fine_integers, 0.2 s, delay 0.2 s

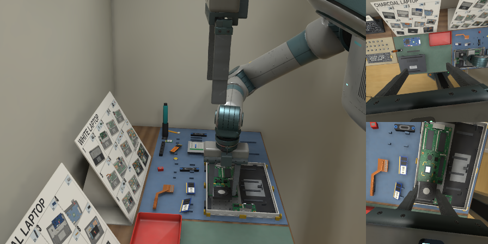R 411 -173 54, -1 -13 -99, -100 4 0, 59. L 486 194 513, 0 0 -100, 0 -100 0, 128. Base. Camera 550 908 736, -1 -92 -39, -100 -1 3
41146,-17317,5434,21088,-21971,1323,5916,48626,19438,51258,31411,27,-37,12800,0,0,0

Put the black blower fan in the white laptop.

41264,-15073,4030,21137,-22007,1284,5523,48584,19406,51275,31408,26,-35,12800,0,18,5
